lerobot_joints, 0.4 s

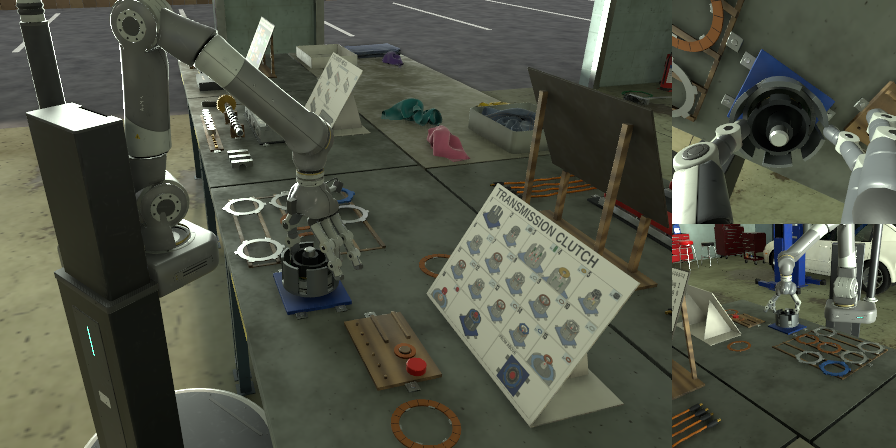R joints 18 -2 -42 130 -19 59 20, 232 -322 951, -2 -2 -100, -6 -100 2, 100, tips 0 -58 178, 30 111 167, 0 66 178, -30 110 168. Torso joints 672. Base. Camera -611 -1086 1601, 69 57 -45, 64 -77 0
{"j1.pos": 18.4, "j2.pos": -1.6, "j3.pos": -41.8, "j4.pos": 130.3, "j5.pos": -18.9, "j6.pos": 58.9, "j7.pos": 19.7, "grip.pos": 66, "thumb_x.pos": 0.0, "thumb_y.pos": -57.6, "thumb_z.pos": 178.2, "index_x.pos": 30.3, "index_y.pos": 111.2, "index_z.pos": 167.5, "middle_x.pos": 0.0, "middle_y.pos": 65.8, "middle_z.pos": 178.1, "ring_x.pos": -30.3, "ring_y.pos": 110.3, "ring_z.pos": 167.5, "t1.pos": 672.1, "forward.pos": 0.0, "left.pos": 0.0, "turn_left.pos": 0.0}

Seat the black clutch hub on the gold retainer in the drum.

{"j1.pos": 18.1, "j2.pos": -1.9, "j3.pos": -41.4, "j4.pos": 130.9, "j5.pos": -19.2, "j6.pos": 58.8, "j7.pos": 20.8, "grip.pos": 58, "thumb_x.pos": 0.0, "thumb_y.pos": -60.0, "thumb_z.pos": 176.8, "index_x.pos": 30.3, "index_y.pos": 115.6, "index_z.pos": 163.7, "middle_x.pos": 0.0, "middle_y.pos": 45.1, "middle_z.pos": 178.2, "ring_x.pos": -30.3, "ring_y.pos": 115.0, "ring_z.pos": 164.8, "t1.pos": 672.0, "forward.pos": 0.3, "left.pos": 0.0, "turn_left.pos": 0.0}
